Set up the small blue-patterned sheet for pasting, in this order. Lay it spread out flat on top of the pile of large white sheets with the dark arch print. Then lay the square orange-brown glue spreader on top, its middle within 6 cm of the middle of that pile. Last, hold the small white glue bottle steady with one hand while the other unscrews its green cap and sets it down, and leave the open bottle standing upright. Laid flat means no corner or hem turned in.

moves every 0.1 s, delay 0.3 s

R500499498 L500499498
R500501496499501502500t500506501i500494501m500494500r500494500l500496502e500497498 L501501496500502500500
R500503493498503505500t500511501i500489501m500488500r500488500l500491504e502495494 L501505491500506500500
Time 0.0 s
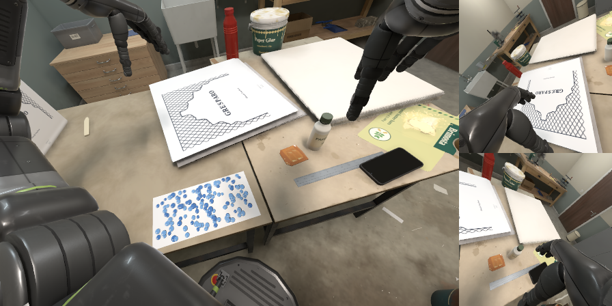C551 R548540312500600500552500585096t515488623i521606624m504606625r487607622l472604602e598512247 L446537357500600500448500414096t515512623i521394624m504394625r487393622l472396602e384540304

R499506489496506509500t500511501i500488501m500488500r500488500e504498494 L501511486500511500500
R498509486494507512500t500512500i500488500m500488500r500488500e507501493 L502515481500515500500
R498511484493508514500t500512500i500489500m500488500r500488500l501495503e508499490 L502517479500517500500
R498513483492509515500t500512500i500489500m500488500r500488500l501490503e510504491 L502519478500518500500
R497512483492509516500t500512500i500489500m500488500r500488500l501485503e511509493 L502519478500518500500
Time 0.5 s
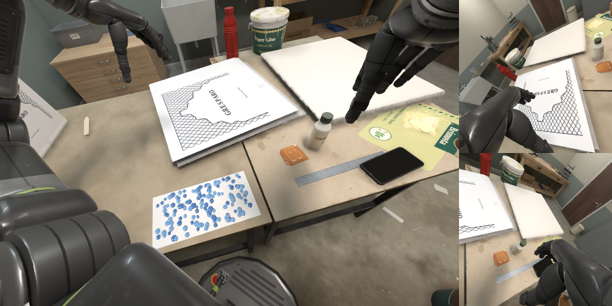C551 R546542308491599496556509582080t515499624i521593626m504594625r488594622l472596606e599511245 L446540353500600500439500421096t515512623i521394624m504394625r487393622l472396602e383542302

R497512483493509516500t500511500i500489500m500488500r500488500l500485501 L502518478500518500500
R498513483493509515500t500500499i500500499m500499500r500495500l500492500 L502519477500518500500
R498514482492509515500t501514498i500493499m500496499r500496500l500495500 L502519477500519499500
R497513483492509515500t500501500i500497500m500497500l500499500 L502519478500518499500
R497513483492509515500t500503500l500498500 L502519478500518500500
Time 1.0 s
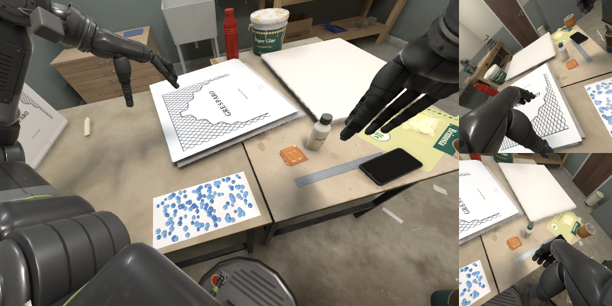C551 R544549300462592486563536569043t515517624i521576626m504575625r488575622l473578609e605515241 L447552342500600500416500445096t515512623i521394624m504394625r487393622l472396602e378549295

R498513482492509515500t500510498i500494499m500497499 L502519477499518500500
R498513482493509516500t502529492i500485497m500493498 L502519477499518500500e498511491
R497513482493508515500t500504500i500497500m500498500 L502518478500518500500
R497514482492508515500t499489503i500506501m500502501 L502518478500518500500
R497513482492509515500 L502519478500518500500
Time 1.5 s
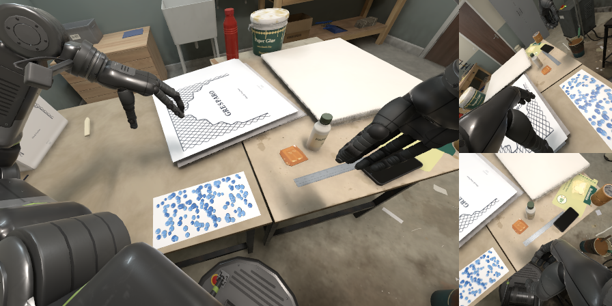C551 R541556291436575483559562552029t515527623i521569625m504572625r488573622l473575609e613525235 L448562331500600500403500476096t515512623i521394624m504394625r487393622l472396602e374555287

R497514481492509515500 L501520478500518500500
R497514481493509515500 L502519478500518500500
R497515482493509515500 L502519478500518500500
R496515482492509516500 L503520477500519500500
R496515482492509516500 L503521477499519500500
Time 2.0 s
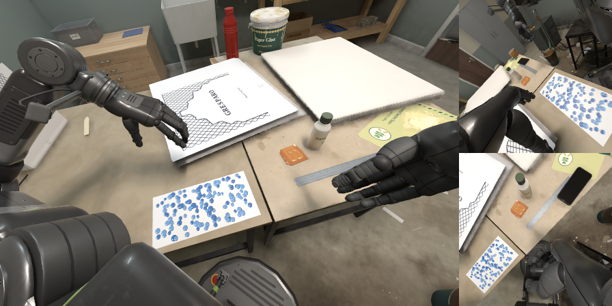C551 R538563282416552487546583533035t515522625i521572625m504572625r488573622l473575609e620536226 L448573319500600500400500510096t515512623i521394624m504394625r487393622l472396602e372559282

R496514481493509515500 L504523476499518500500e500505496
R497514481493508515500 L506526476500518500500e500506496
R494520481492508515500 L508530474500518500500
R490526482492509515500 L509532473500518499500
R486536484493508513500 L508535474499517499500
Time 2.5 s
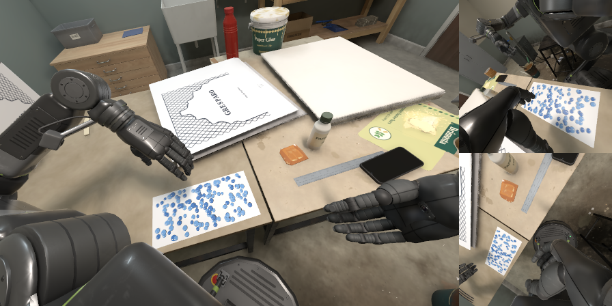C551 R535569274404528496527595516035t515522625i521572625m504572625r488573622l473575609e625548213 L449583308500600500408500539096t515512623i521394624m504394625r487393622l472396602e371561278

R482542489495506510500 L508532479500514499500
R479547494497504507500 L506527485500510500500e500497504
R478549497498502504500 L503521492500506500500e501498504
R479547500499501501500 L502517497e500501501
R480545502 L501514499
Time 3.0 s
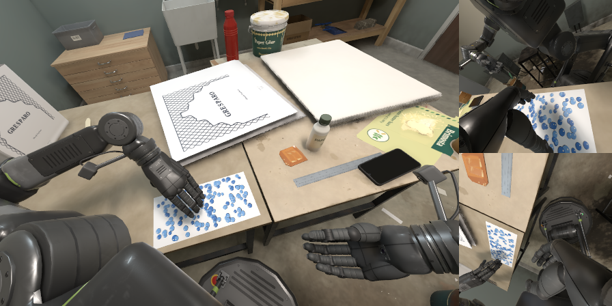C551 R528588267400502509502600501035t515522625i521572625m504572625r488573622l473575609e625561201 L454604296501600499426501567096t515512623i521394624m504394625r487393622l472396602e371561278

R483538501 L500510499
R486530500
R490521501
R493517501
R496511500
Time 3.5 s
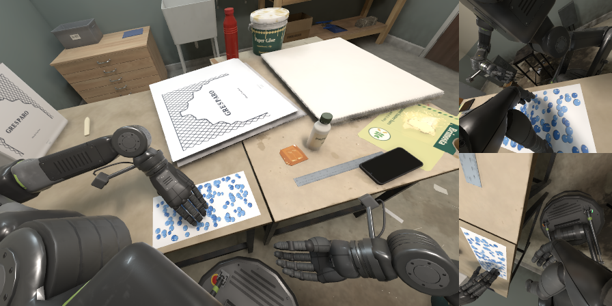C551 R517610267400499510499600500035t515522625i521572625m504572625r488573622l473575609e621575206 L455611293501600499428502570096t515512623i521394624m504394625r487393622l472396602e371560279

R498505499
hold
hold
hold
hold
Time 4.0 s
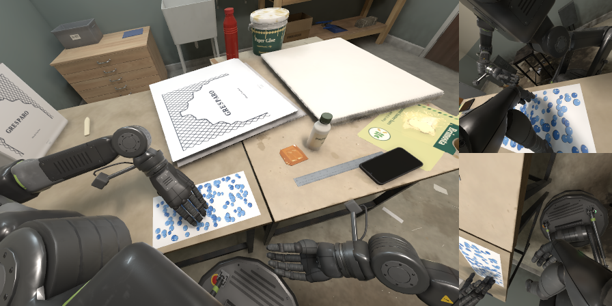C551 R514616267400500510500600500035t515522625i521572625m504572625r488573622l473575609e619580209 L455611293501600499428501570096t515512623i521394624m504394625r487393622l472396602e371560279

R501499500
L501499499
R502499500
hold
L501499500
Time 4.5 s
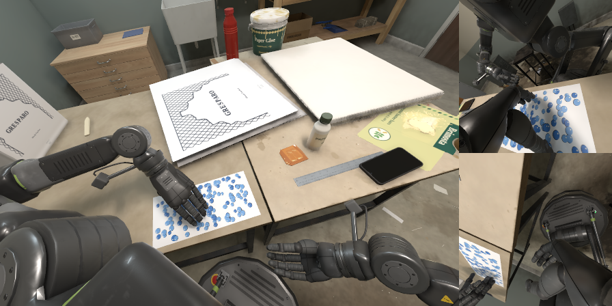C551 R514616267401500510500600500035t515522625i521572625m504572625r488573622l473575609e619580209 L455611294501600499428501570096t515512623i521394624m504394625r487393622l472396602e371560279

R500499499
hold
L501502499
L501505499
L500506500
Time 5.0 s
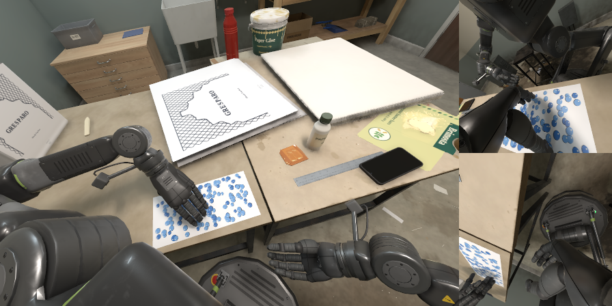C551 R514616267401500510500600500035t515522625i521572625m504572625r488573622l473575609e619580209 L455611293501600499428501570096t515512623i521394624m504394625r487393622l472396602e371559279

L500504500
L501502499
L501501499
L500501500
L500501500500501500500
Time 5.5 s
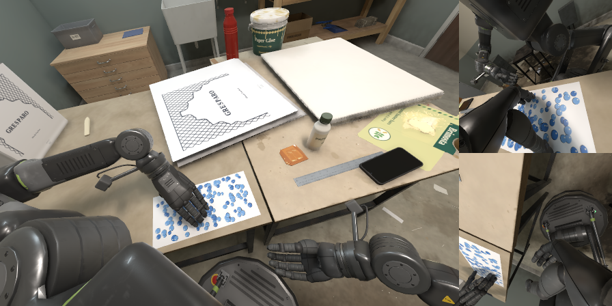C551 R514616267401500510500600500035t515522625i521572625m504572625r488573622l473575609e619580209 L455613293501600499428502570096t515512623i521394624m504394625r487393622l472396602e371559279

L501501499500503500500
L502501498500506500500
L503501496500509501500
L504501495500512501500
L504501495500513500500m501499500
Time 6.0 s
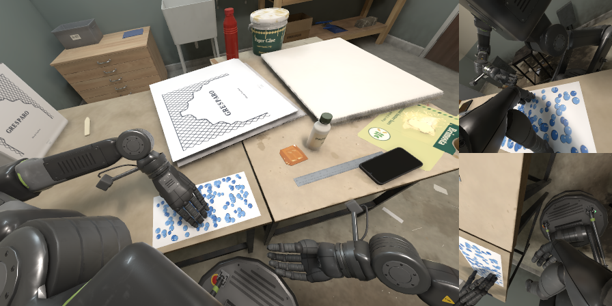C551 R514616267401500510500600500035t515522625i521572625m504572625r488573622l473575609e619580209 L455613293502600499430502572096t516513623i521394624m504394625r487393622l472396602e372559280

L504501495500513500500
L504501494500514501500
L504500494500514501500t499499500
L504501495500514500500m500498501
L504501495500514500500
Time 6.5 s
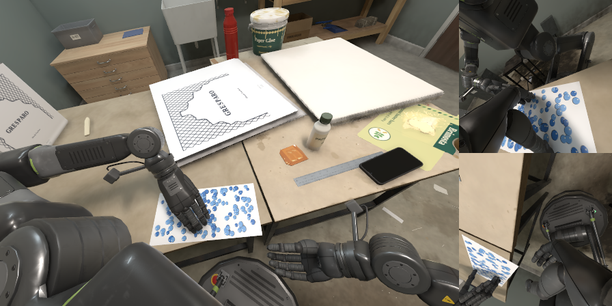C551 R514616267401500510500600500035t515522625i521572625m504572625r488573622l473575609e619580209 L457613291502600499447502585096t515513623i521394624m504394625r487393622l472396602e375555289

L503500495500513501500
L503501495500512501500m501499500
L503501495500510500500m501500500
L502501496500508500500
hold
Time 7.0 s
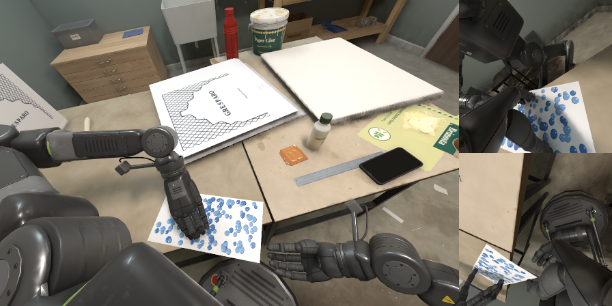C551 R514616267401500510500600500035t515522625i521572625m504572625r488573622l473575609e619580209 L459613289501600498468502595096t515512623i521394624m504393626r487393622l472396602e380550300

hold
hold
hold
Lt500499500
R498499500
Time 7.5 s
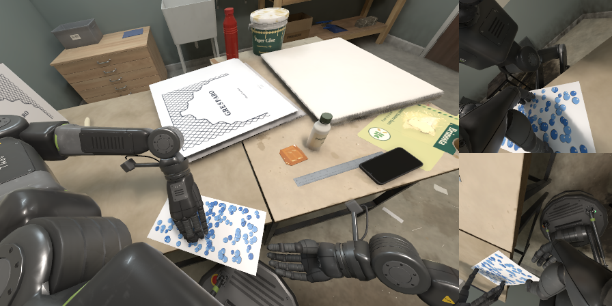C551 R514616267401500510500600500035t515522625i521572625m504572625r488573622l473575609e619580209 L459613288501600498477502597096t515512623i521394624m504393626r487393622l472396602e383548304

R491499501 Lt500498500
R484500501
R478500502e493506520 Lt500497500m500501500
R477500502e491507521 Lt500496501
R480500502e492507518 L500500499m500502500
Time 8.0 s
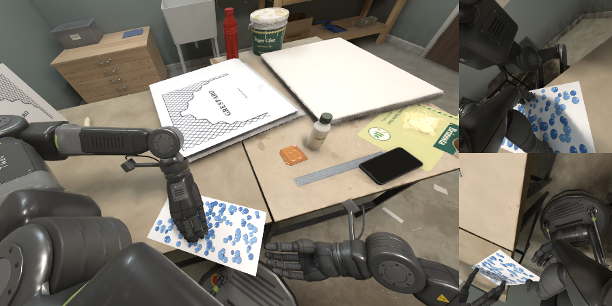C551 R512616267401500510500600500035t515522625i521572625m504572625r488573622l473575609e618580210 L459613288501600498477502597096t515512622i521394624m504393625r487393622l472396602e383548304

R485500500
R492499500 Lm500502500
Lm500502500
Lm500502500
hold
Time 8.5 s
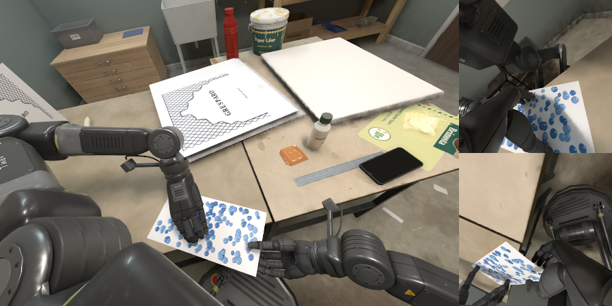C551 R502617268401500510500600500035t515522625i521572625m504572625r488573622l473575609e614584219 L459613288501600498477502597096t515511623i521394624m504392625r487393622l472396602e384548304

Rt500503500i500499500m500499500r500498500l500499500 Lm500502501
Rt500506500i500496500m500495500r500495500l500496500 Lt501497501
Rt500506500r500495500l500496500
Rt500505500i500496500m500495500r500495500l500495500
Rt500505500i500496500m500495500r500495500l500495500
